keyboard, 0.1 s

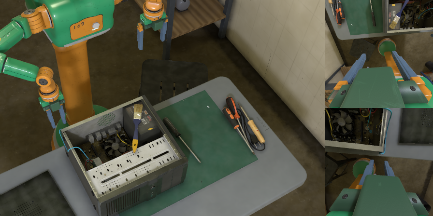R -303 1533 1006, 11 98 -17, -86 1 -51, 30. L 34 1285 1203, 0 100 0, -86 0 -51, 80. Camera 1690, 5 81 58, 100 -6 0

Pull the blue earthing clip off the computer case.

R> f5
